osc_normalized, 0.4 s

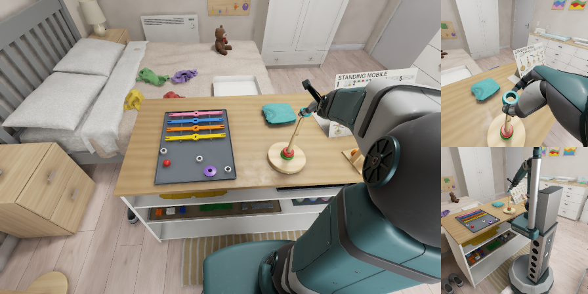R 526 -188 1071, 52 25 -82, 46 -89 1, 21, tips 15 22 125, 15 71 125, 6 45 63. Base. Head -5 50. Camera 16 166 1520, 64 -6 -77, -10 -100 0

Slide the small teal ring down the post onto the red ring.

[0.007, -0.001, -0.305, 0.000, 0.000, 0.000, 0.89, 0.000, 0.000, 0.000, 0.000, 0.000, 0.000, 0.000, 0.000, 0.000, 0.000, 0.000, 0.000, 0.000, 0.000]
